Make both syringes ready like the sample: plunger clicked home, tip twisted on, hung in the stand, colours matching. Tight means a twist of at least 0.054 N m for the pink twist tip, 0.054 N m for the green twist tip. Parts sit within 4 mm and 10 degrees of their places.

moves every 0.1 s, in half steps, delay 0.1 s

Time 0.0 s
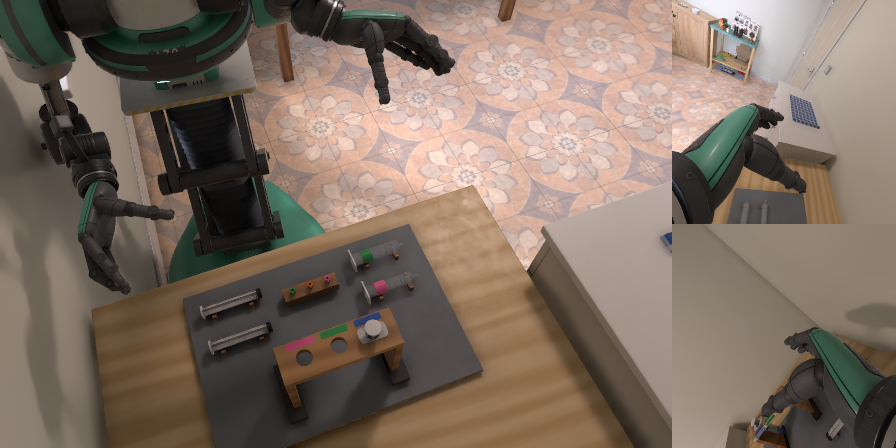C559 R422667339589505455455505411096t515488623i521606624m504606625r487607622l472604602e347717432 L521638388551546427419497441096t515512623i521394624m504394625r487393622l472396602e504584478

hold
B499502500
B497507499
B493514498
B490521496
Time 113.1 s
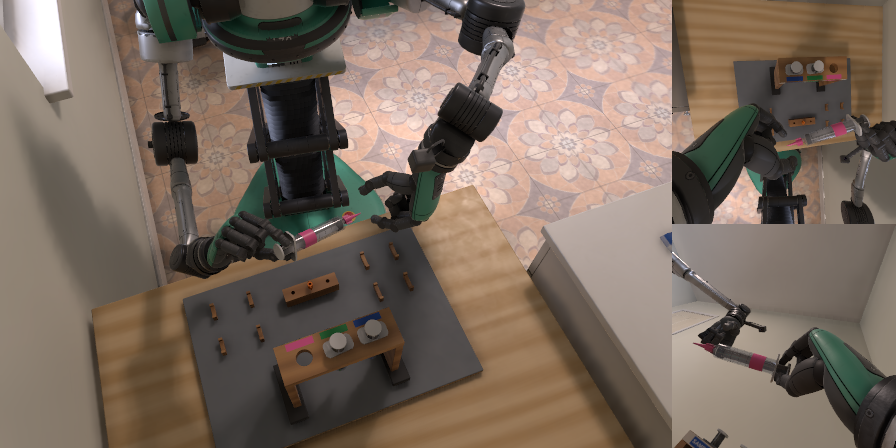C559 R471681344588483455495404527003t515535624i516561625m507545563r490543556l479538554e404723433 L505676359425560529463427558021t515478624i515428625m506457574r490460566l478461559e557654437

R499494492513498480500 L474502484
R500498497 L485502493500500500500
L494500498
R502500501500502500500
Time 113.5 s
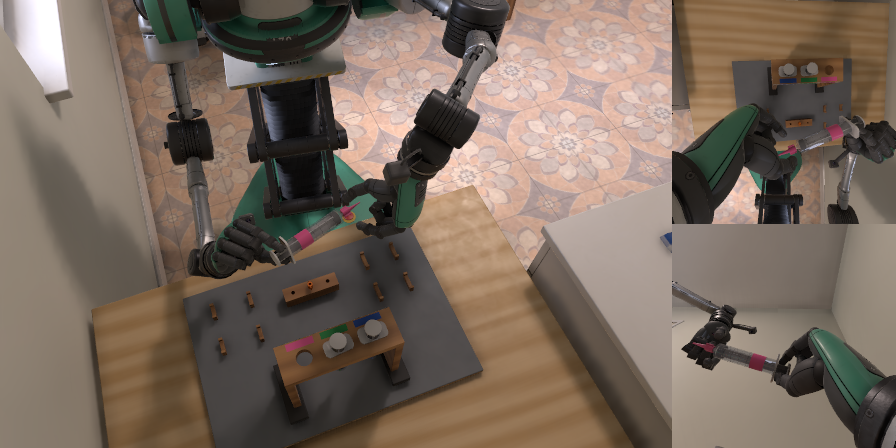C559 R470680342585474454479404516003t515535624i516561625m507545563r490543556l479538554e410725435 L500675356427562529460427556021t515478624i515428625m506457574r490460566l478461559e551653434

hold
hold
R499498502
hold
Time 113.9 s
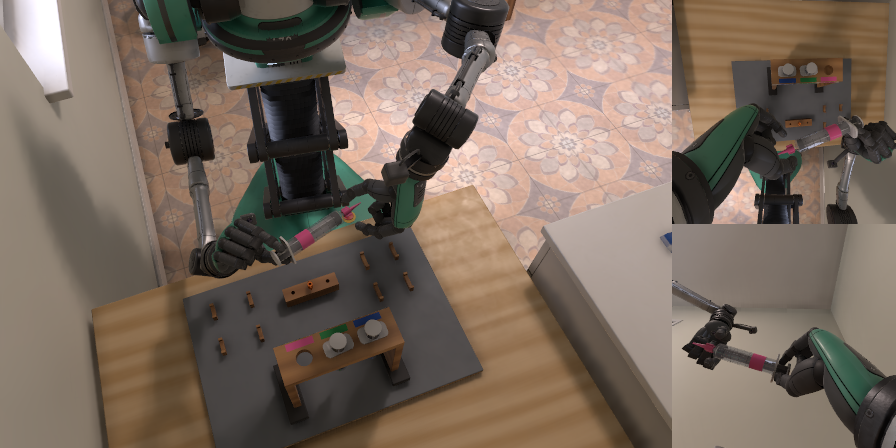C559 R471680342584474453479404516003t515535624i516561625m507545563r490543556l479538554e410725435 L500675355427562529460427555021t515478624i515428625m506457574r490460566l478461559e550652433

L499500502t500497500i500503500
L497506508500498503500t500495500i500505500
L492512514502496504500i500505500
L489514514502496504500t500498500
L487512510t500492498i501509498m500499498r500500499l501500499
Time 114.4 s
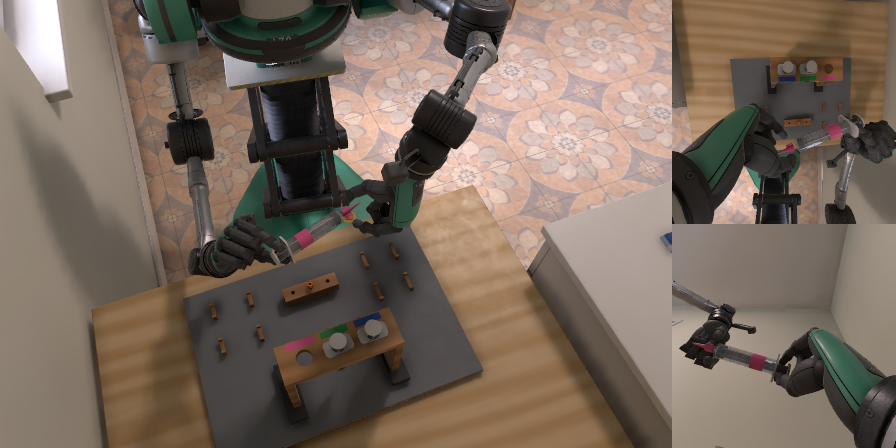C559 R470680342584474453479404516003t515535624i516561625m507545563r490543556l479538554e410725436 L499676357426560528461426555015t515474624i515432626m507457574r490460566l478461559e552654434

L489506507t500499500i500502500m500499500r499500500l501500500
L495502503t501493498i501507498m500500499r500500499l500500499
Lt500503501i499496501m500500501r500500501l500500501
hold
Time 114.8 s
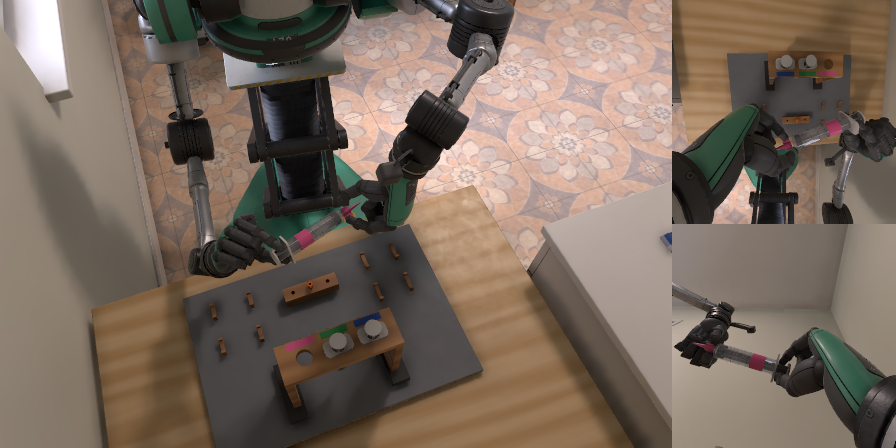C559 R470680342584474453479404516003t515535624i516561625m507545563r490543556l479538554e410725436 L497678358425560528461425554008t515470623i516437625m507456573r490460565l479461559e554655435

hold
Lt500496500i501504500
L497500500500498497500t500495500i501505500
Lt500495500i501505500
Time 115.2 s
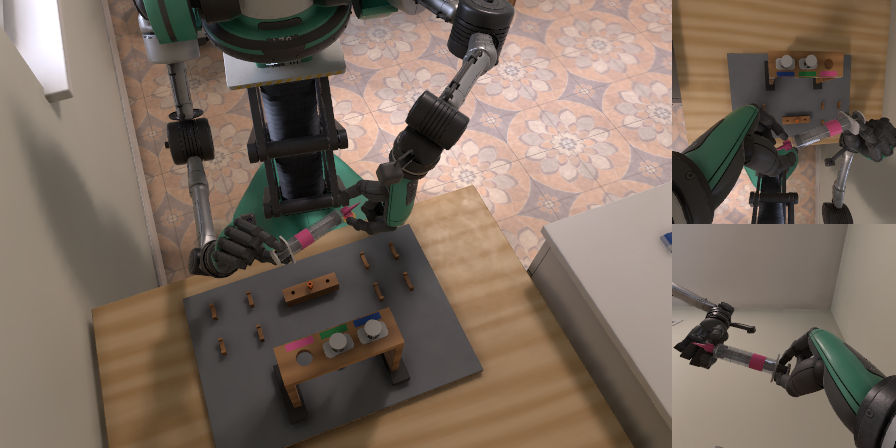C559 R470680342584474453479404516003t515535624i516561625m507545563r490543556l479538554e410725436 L497678358425560528461425554011t515472624i515435626m507456574r490460566l479461560e554655435

Lt500496500i500505500
Lt500496500i500505500
Li500505500
Lt499500500i500501500
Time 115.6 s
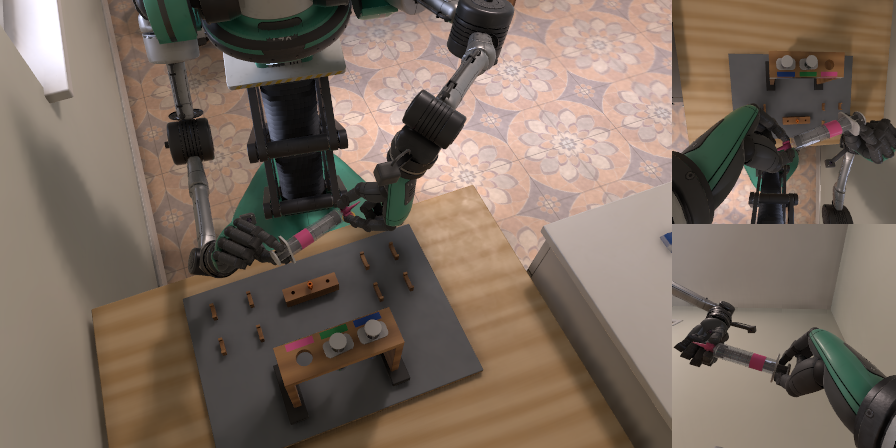C559 R470680342584474453479404516003t515535624i516561625m507545563r490543556l479538554e410725436 L496678358425561527459426554002t515466624i516441626m507456574r490460566l479461560e553655435

Lt501492498i502509497m500500499r500500499l500500499
Lt502484494i503517493m500500497r500500497l500500497
Lt502478491i504522490l501500497
Lm500500497r500500497
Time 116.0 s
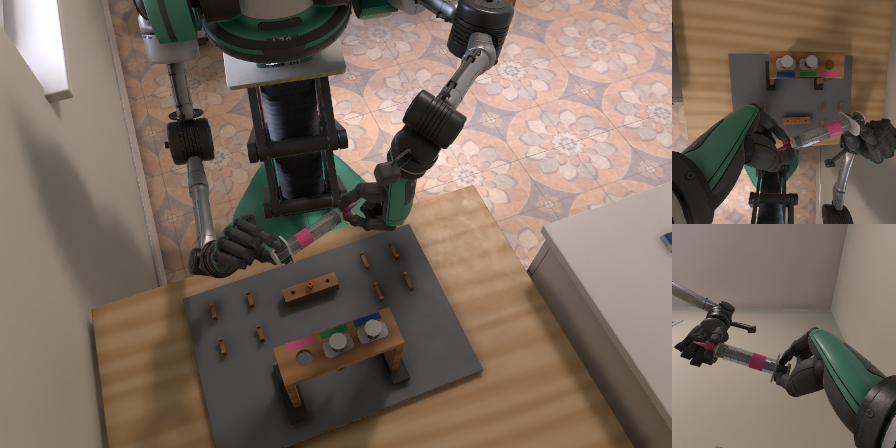C559 R470680342584474453479404516003t515535624i516561625m507545563r490543556l479538554e410725436 L497678358425561527459426554000t515464624i516444625m507456573r490460565l479461558e553655435

Lt502479491i504522490m500500497r500500497l501499498
Lt502479492m500500497r500500497l501500498
Lm500500497r500500497l500500498
Lm500500497r500500497l500500498
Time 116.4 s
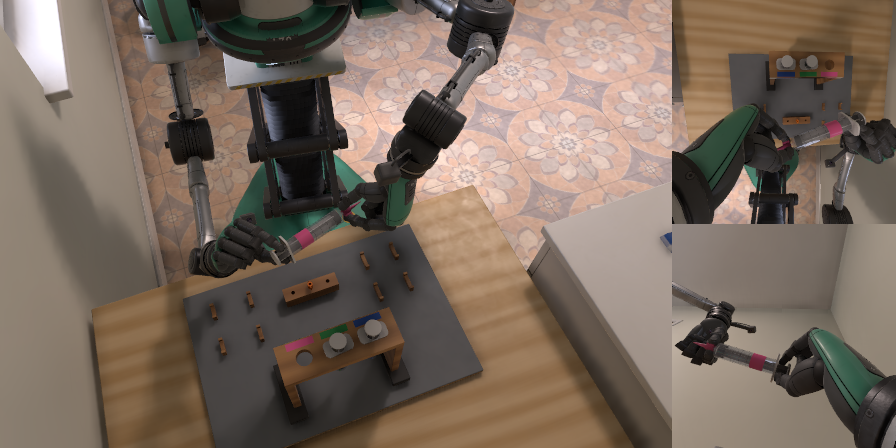C559 R470680342584474453479404516003t515535624i516561625m507545563r490543556l479538554e410725436 L497678358425561527459426554000t516463624i517444625m507456569r490460561l479460555e553655435

R500500500502500501500 L499498502491500495500
R500498500503500502500 L498496503480500487500m500500497r500499497l500499498
R502498501505500504500 L496494505467500477500
R500496503506500505500 L495492506457500468500
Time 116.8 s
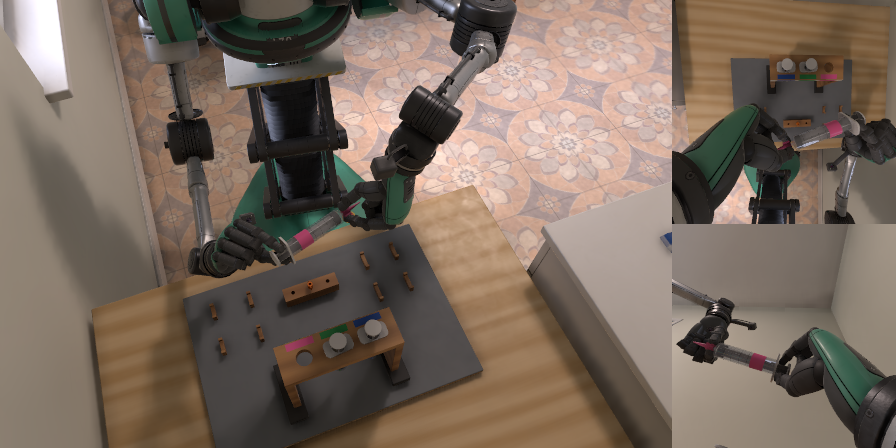C559 R470680342585475453480403515003t515535624i516561625m507545563r490543556l479538554e410725436 L497678358428565523456431558000t516463624i517444625m507456565r490460558l479460553e555654436

R500498503506500505500 L494494508450500463500m500499498r499499499l500499499e530476527
R499498502506500505500 L493496509450500463500e526476526
R500500500508500506500 L494498508450500463500e523478526
R500494500508500506500 L492496507450500463500r500498499e517480521
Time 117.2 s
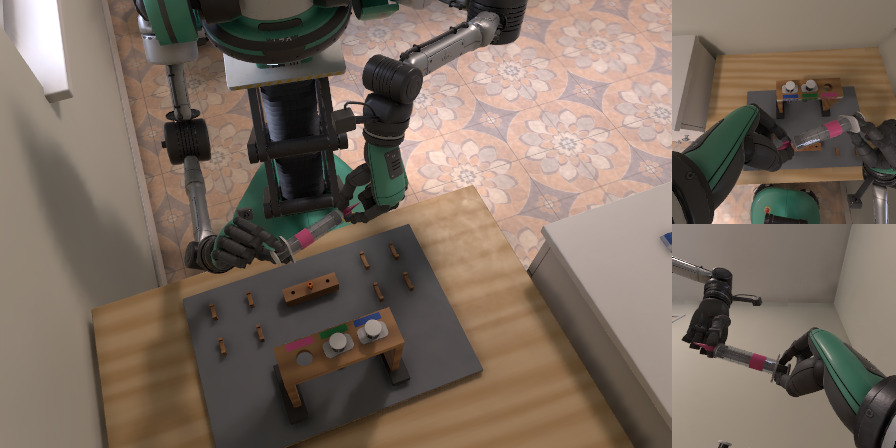C559 R470680342585480452483402511003t514535624i516561625m507545563r490543556l479538554e407727437 L496678358446584499444465575000t516463624i517444625m507455563r490459557l478459552e561651441

R500498503508500506500 L493500509450498463500e512488514
R499500502508500506500 L493504509450498463500e505494507
R500498500506502505500 L493502505449498462500
R500496500506502505500 L493502505450500460500
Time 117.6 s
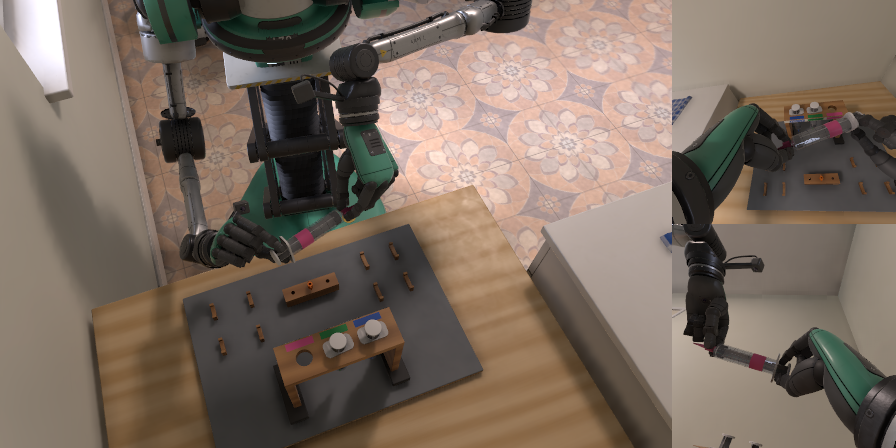C559 R470680342586487451488401505003t514535624i516561625m507545563r490543556l479538554e404727437 L496678359470590468439508579000t516463624i517444625m507455563r490457556l478458551e564648445

R500496500506500505500 L495502506449500462500
R500496500508500506500 L494504508450500463500e486498489
R500498500509500505500 L495508506450498463500
R499498502509500505500 L495506503449498462500
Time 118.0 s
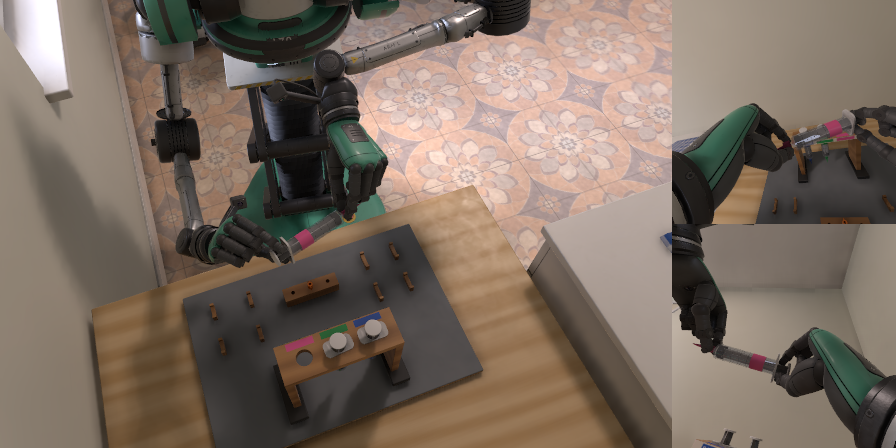C559 R471680342586492450491400501003t514535624i516561625m507545563r490543556l479538554e401727438 L496678359493578438447550569000t516463624i517444625m507455563r490457556l478458551e562647443

R500500500508500506500 L495510503449500462500
R500496500506500505500 L495508503449500462500e472508475
R500496500506500505500 L498508503450500463500t503479491e463506473
R500498500506500505500e489500501 L499508502449498462500e468524472
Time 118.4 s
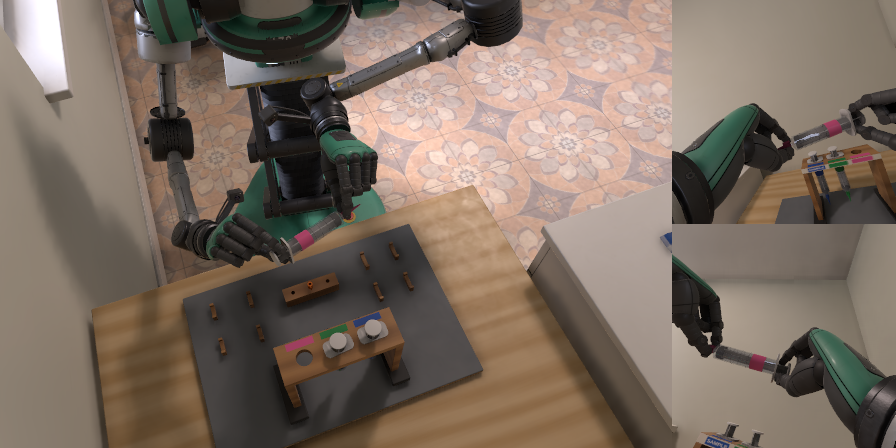C559 R470680342586498450495400496003t514535624i516561625m507545563r490543556l479538554e398726438 L495679359509555417462579548000t516463624i517444625m507455563r490457556l478458551e557649439

R499494502506500505500e493498502 L497508500452498464500e482546478
R502500501506502505500e495502503 L500510500458500469500e494560485
R502496501505500504500e496502502 L501506498469500478500e501550493
Re503502502 L503502500484500488500e504534498
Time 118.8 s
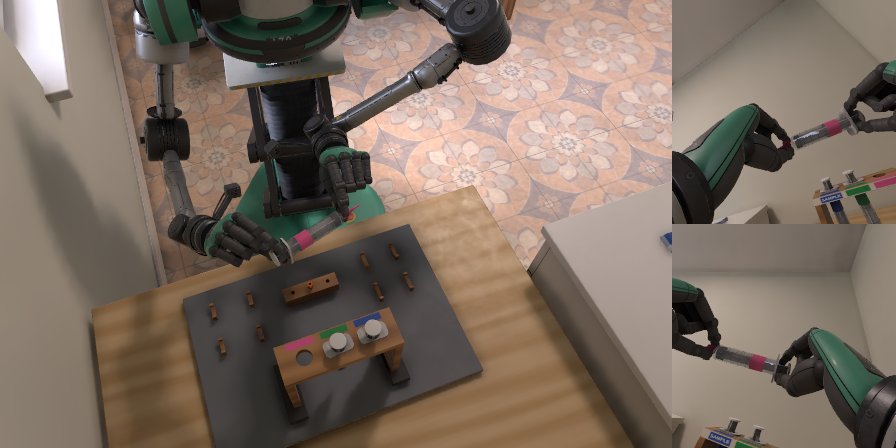C559 R470679342586503449499400491003t514535624i516561625m507545563r490543556l479538554e396726438 L495679359520517404488598515000t516463624i517444625m507455563r490457556l478458551e553656434

L500500500494500495500
hold
hold
R500500500
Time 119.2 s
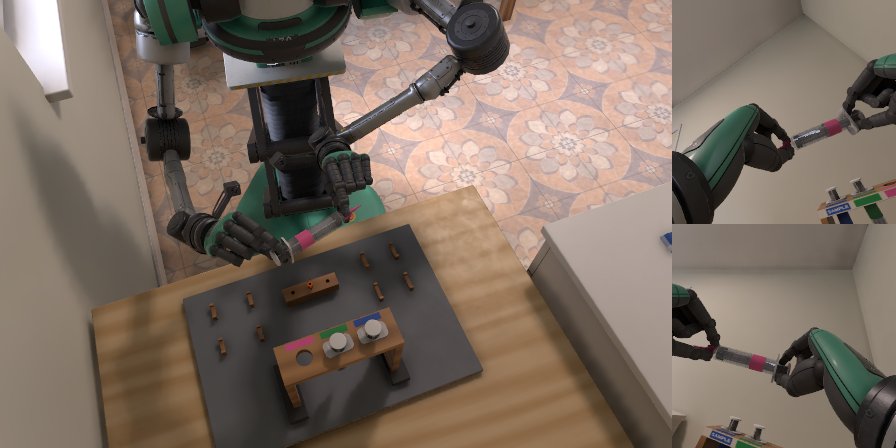C559 R470679342586505450499401490003t514535624i516561625m507545563r490543556l479538554e396726438 L495679359521509403493600507000t516463624i517444625m507455563r490457556l478458551e554661434

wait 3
Lt501489497i501511496
Lt500501500i500501500
Li500499500
Lt500501500i500498500
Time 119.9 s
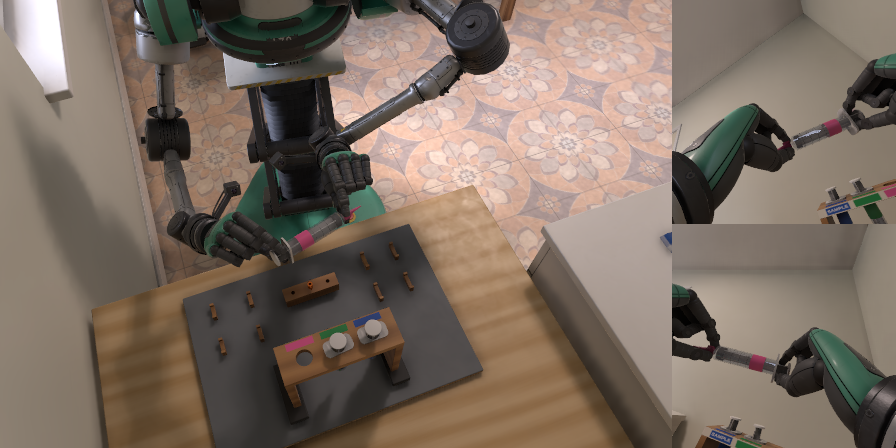C559 R470679342586505450499401490003t514535624i516561625m507545563r490543556l479538554e396726438 L495679359521509403493599507000t516464624i517444625m507455563r490457556l478458551e554661434

Lt500501500i500498500
Lt500502500i500498500
Lt500509500i499491500m500501504r500501504l500501502
Lt500509500l501503503
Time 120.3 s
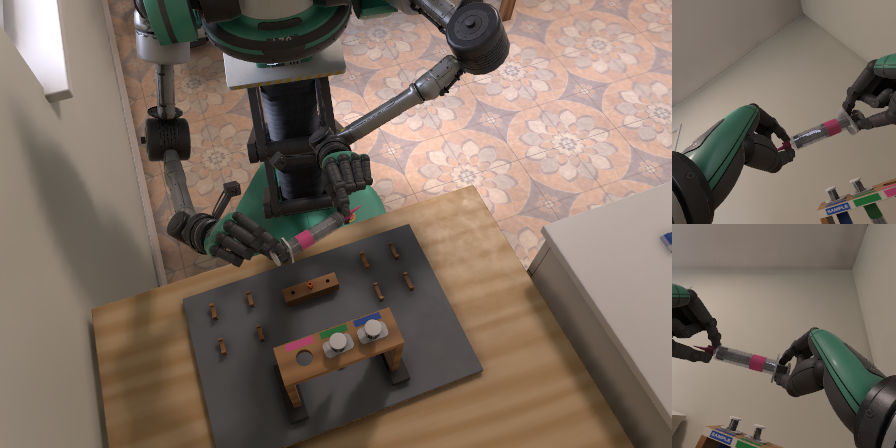C559 R470679342586505450499401490003t514535624i516561625m507545563r490543556l479538554e396726438 L495679358521509403493599507004t516466624i517440626m507455563r490457556l478458551e554661434

Lt499507500m500501508r500503504l501502505
Lr500501505
Lm499500506r500501505l500500503
Li499499499m500501503r500500504
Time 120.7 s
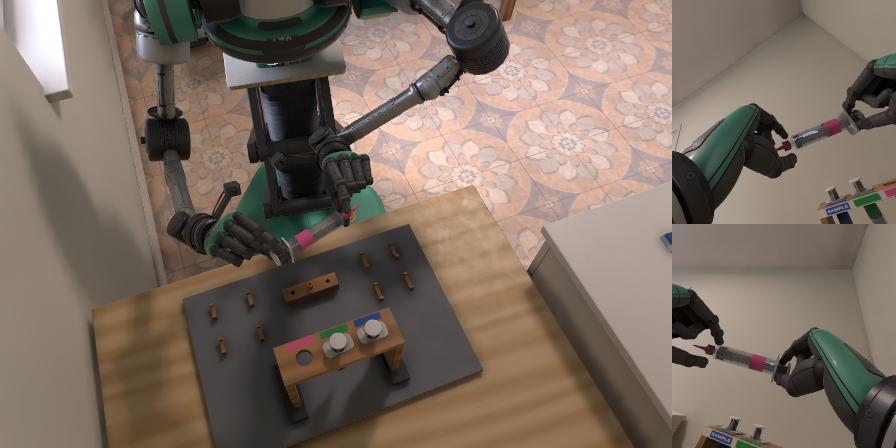C559 R470679342586505450499401490003t514535624i516561625m507545563r490543556l479538554e396726438 L495679358521509403493599507016t515475624i516432626m507456570r490460561l479461556e554661434

Lm500500502l500500502
Lm500500501
Lr500500501l500500502
Lm500500501
hold
L500498500502500501500
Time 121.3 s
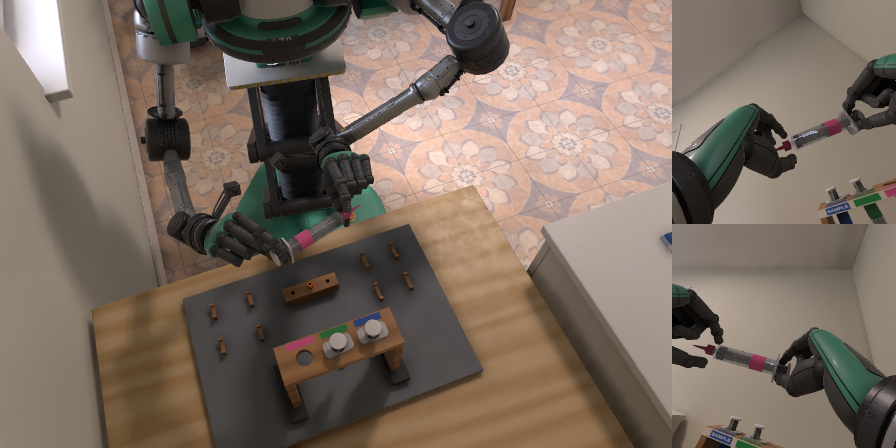C559 R470679342586505450499401490003t514535624i516561625m507545563r490543556l479538554e396726438 L495679358521509403493599507017t515475624i515431625m506457574r490460566l478461559e554661434

R500500500498500499500 L500496500513500510500e515518510
R500500500495500496500 L500494500525502520500
R502502501492500494500 L502492501538502530500
R500502503492500494500 L503492500547502535500
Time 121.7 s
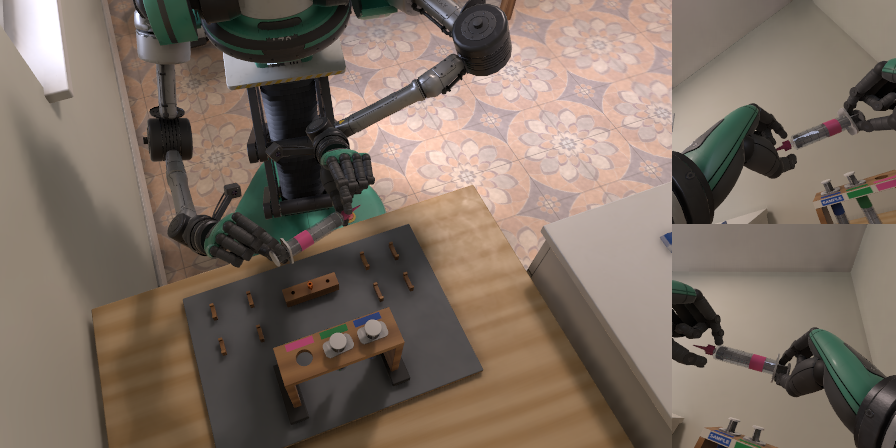C559 R470679342586502450498400492003t514535624i516561625m507545563r490543556l479538554e398726438 L495679358519522404484597519017t515475624i515431625m507457574r490460566l478461560e556663436

R500502503492500494500 L503492500550502537500
R500502500491500493500 L503492500551504538500
R500500500491500493500 L502492497551504538500e518484517
R500500500491498493500 L504492495551502538500e519482515
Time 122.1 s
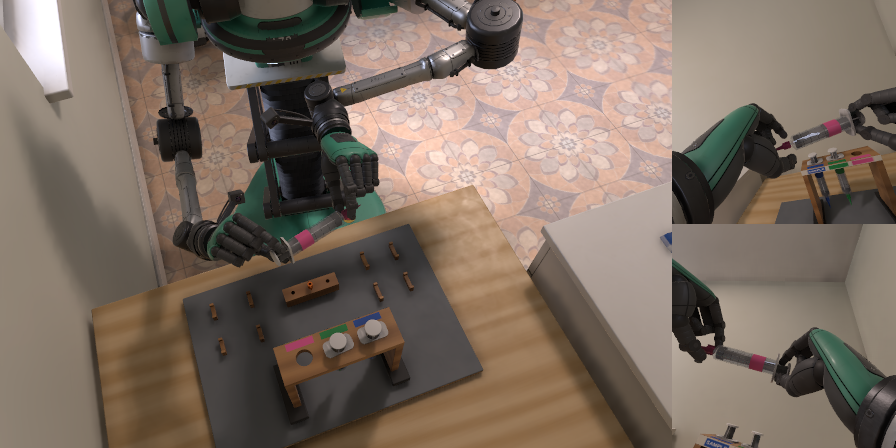C559 R470680342586495450493400498003t514535624i516561625m507545563r490543556l479538554e403727439 L495679358507557418461577550017t515475624i515431625m507457574r490460566l478461560e562662440

R502500501491498493500 L505492497551502538500e513484513
R500502500491500493500 L505494497551502538500e510490510
R500500500489500494500 L505494497551502538500
R502502501492500494500 L505498497551502538500
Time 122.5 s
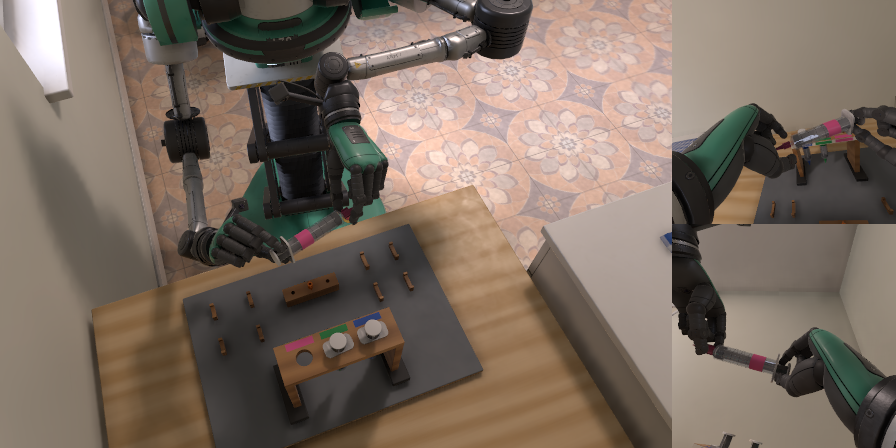C559 R470680342586487451488401504003t514535624i516561625m507545563r490543556l479538554e407727439 L496679358487581443445542572017t515475624i515431625m507457574r490460566l478461560e564659443

R500500500492500494500 L504498495551502538500
R500500500492498494500 L505498494551502538500
R500502500491498493500 L505498494551502538500
R500502500491500493500 L505498494551500538500e486496489
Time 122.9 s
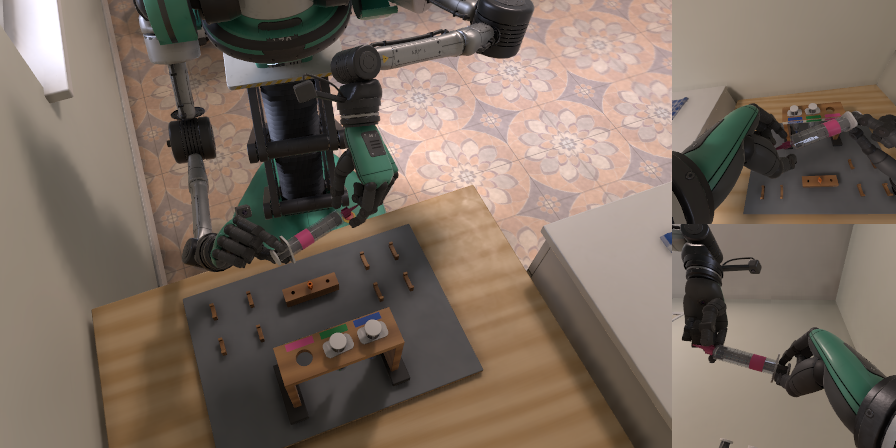C559 R470680342586481452484402510003t514535624i516561625m507545563r490543556l479538554e410727438 L496679358462589474440499580017t515475624i515431625m507457574r490460566l478461560e564659443

R500500500491500493500 L504500495553500537500
R500500500489500494500 L505500494553502537500
R500502500491498495500 L504504495551502538500
R501502498492498494500 L505504494551500538500
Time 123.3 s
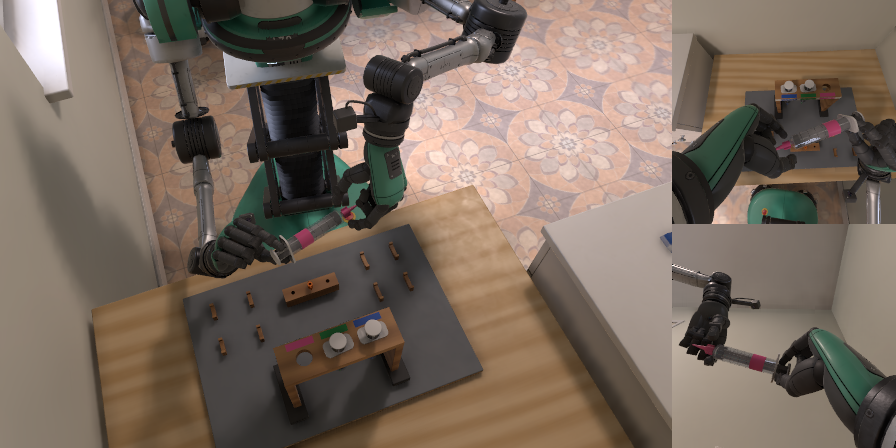C559 R470680342585474454479404516003t514535624i516561625m507545563r490543556l479538554e414725436 L496679358442582502446460574017t515475624i515431625m507457574r490460566l478461560e560659439

R501500498491500493500e507494488 L505504494550500537500e464500474
R502500501491500493500 L504504495550500537500
R500500500492500494500 L505502497543500532500
R500500500494500495500 L502502497537500527500
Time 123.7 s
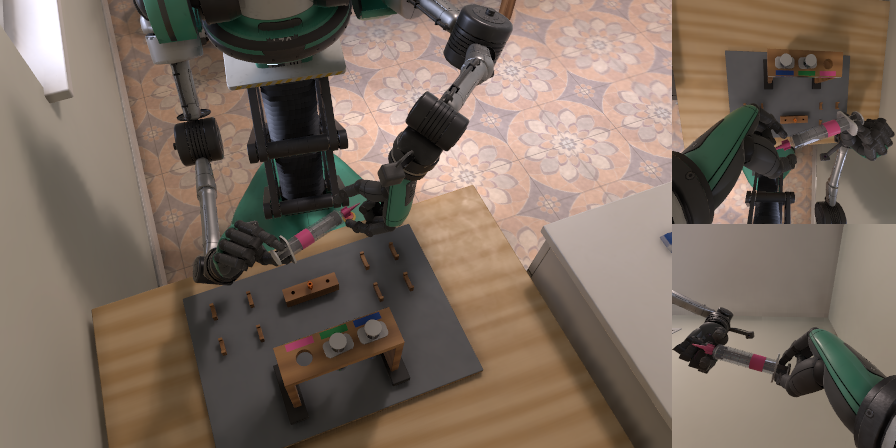C559 R471680342583467456474406523003t514535624i516561625m507545563r490543556l479538554e415724434 L496679358421554529464421550017t515475624i515431625m507457574r490460566l478461560e553661434

L502502497523500516500
L501502498512500507500
hold
hold
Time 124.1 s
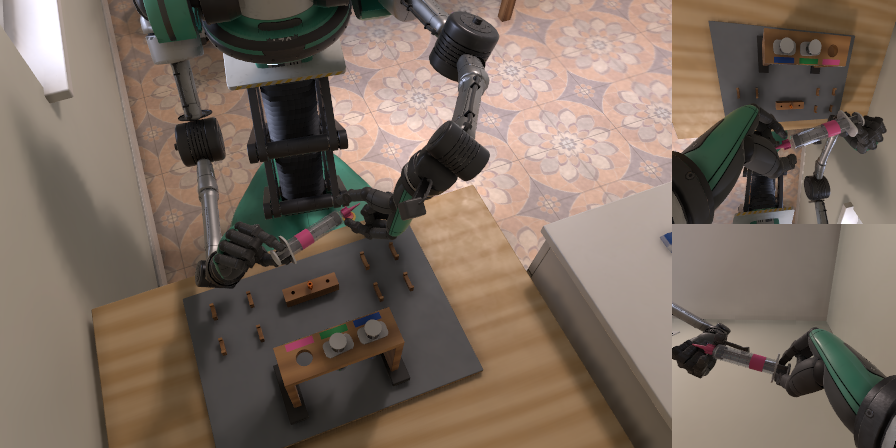C559 R471680342583464457473407525003t514535624i516561625m507545563r490543556l479538554e417722433 L496679358416541536473411537017t515475624i515431625m507457574r490460566l478461560e547661430

hold
hold
L503500500502502504500t500496500i500503500
L503502500505504509500
L501504498505504507500t500496500i500503500
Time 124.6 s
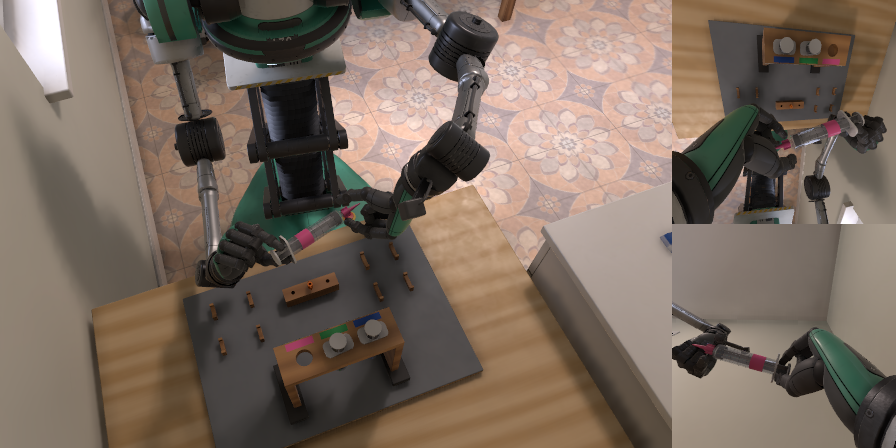C559 R471680342583464457473407525003t514535624i516561625m507545563r490543556l479538554e417722433 L496679358416540537474411537016t515475624i515431625m507457574r490460566l478461560e547661430

Lt500497500i500503500
L500498500t500497500i500503500
Lt500497500i500503500
Lt500497500i500504500
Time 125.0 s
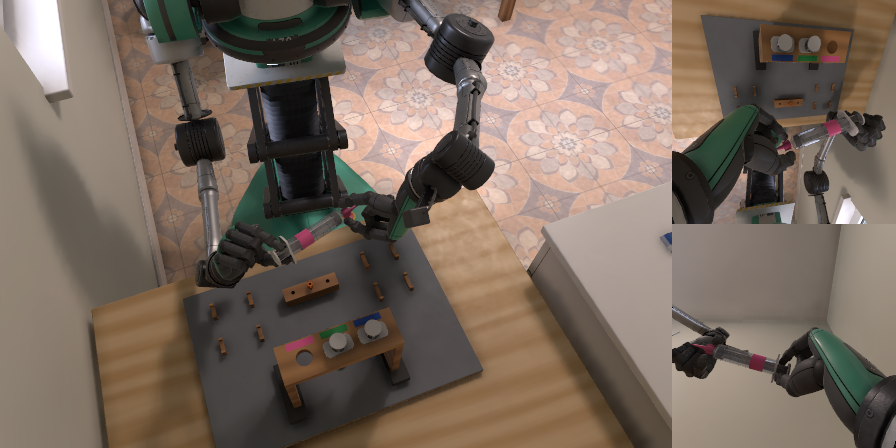C559 R471680342583464457473407525003t514535624i516561625m507545563r490543556l479538554e416722433 L497679358416537539477409536009t515470624i515435625m507457574r490460566l478461560e545661429

Lt499497500
Lt499497500i500504500
Lt500497500i501504500
Lt500496500i500504500
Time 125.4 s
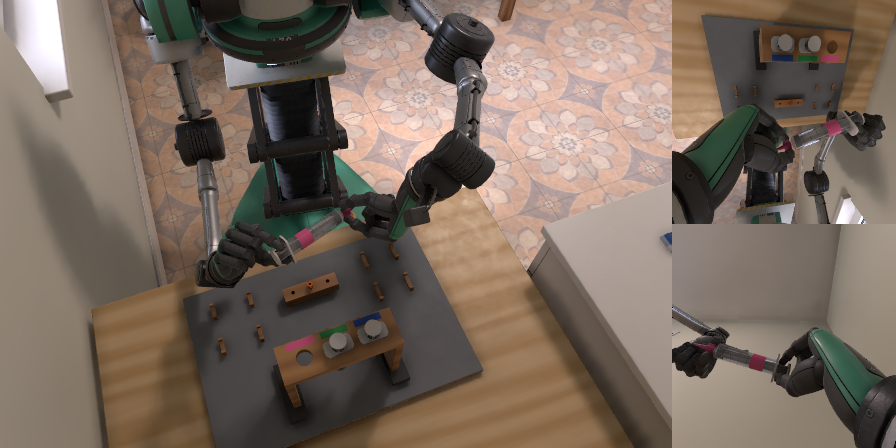C559 R471680342583464457473407525003t514535624i516561625m507545563r490543556l479538554e416722433 L497679358416537539477410536004t515466624i515439625m507457574r490460566l478461560e545661430

Lt500498500i500499500
Lt501493498i501507498m500500499r500500499l501500499
Lt502485495i503516494m500500497r500500497l501500497
Lt502480491i504522490
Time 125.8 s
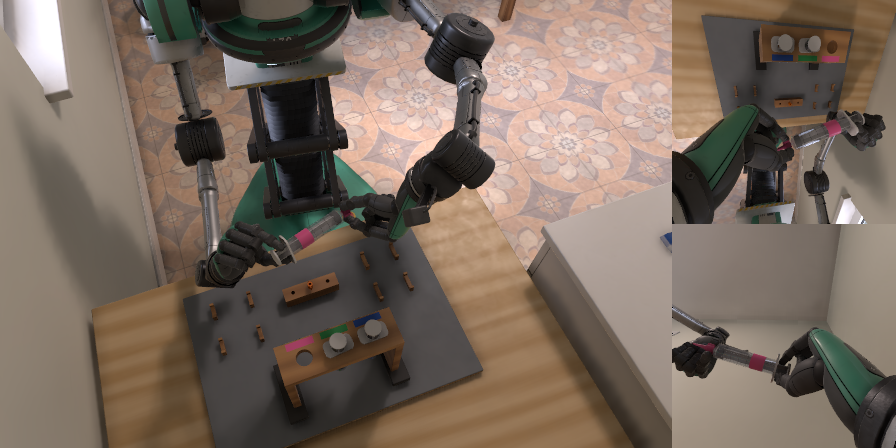C559 R471680342583464457473407525003t514535624i516561625m507545563r490543556l479538554e417722433 L497679358416537539477410536000t515463624i516441625m507457574r490460566l479461559e545661430

Li504520491m500500497r500500497l501500497
Lt502480492i504520492m500500497r500500497l501499497
Lm500500497r500500497
Li495519491m500500497r500500497l500500498
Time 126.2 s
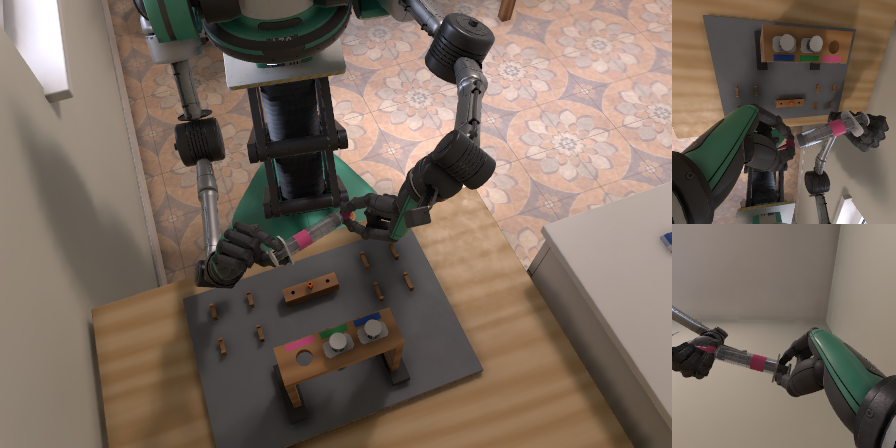C559 R470680341582464456472407525003t513536624i516562625m507545563r490543556l479538554e416722433 L497679358416537539476409535000t518464624i527445624m507457570r490460561l479460555e545661430

Li492516492m500500497r500500497l500500498
Lt503476490m500500497l500500498
L497498500492500497500t503488495i500509496m500500497r500499498l500499498
R499498502503500502500 L499496502480500487500t504495499i501504499m500500497r500499498
